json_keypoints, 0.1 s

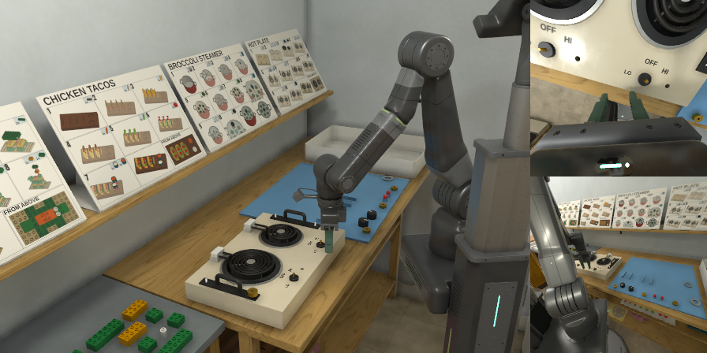R 16 382 99, 0 1 -100, 99 -15 0, 37. Base. Camera -1192 588 830, 92 -3 -39, -4 -100 -3
{"arm": {"points": [16.7, 381.1, 218.9, -12.0, 386.2, 99.0, 44.8, 377.6, 98.8]}, "base": [0.0, 0.0, 0.000]}

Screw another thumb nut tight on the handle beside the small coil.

{"arm": {"points": [54.2, 333.5, 214.6, 25.4, 330.1, 94.6, 82.6, 336.0, 94.5]}}
